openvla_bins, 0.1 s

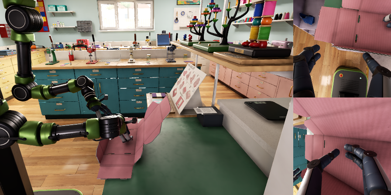R -91 187 887, 28 58 77, 21 74 -64, 12, tips 0 -15 146, 12 14 146, -12 15 146. L -220 124 1003, 51 77 39, 8 40 -91, 108, tips 0 62 146, 12 -63 146, -12 -63 146. Base. Camera 514, -1 -94 -35

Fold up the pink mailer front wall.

128 128 128 128 128 128 62 128 128 128 128 128 128 128 127 128 127 129 140 120 119 139 220 128 128 128 128 128 128 128 128 128 128 128 128
